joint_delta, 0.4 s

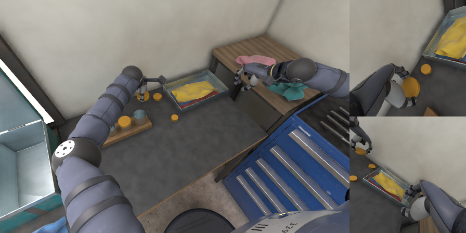R joints 75 67 -73 119 52 -59 48, 559 -252 213, 21 4 -98, 96 19 21, 23, tips 15 28 125, 24 66 126, 6 65 125, -10 40 66, -21 39 60. L joints 73 24 -76 61 59 -53 24, 728 131 91, 1 0 -100, -96 29 -1, 51, tips 15 -13 124, 24 -79 126, 7 -79 125, -10 -43 56, -22 -41 51. Torso joints 687. Base. Camera 170 213 665, 55 -26 -80, -33 -94 8

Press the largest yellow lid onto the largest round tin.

R499500500500499500501501t500499500i500500500m500500500r500500500l500500500 L497582483685399403737485t502480497i499510499m500511498r500500500l500500500 B500500500
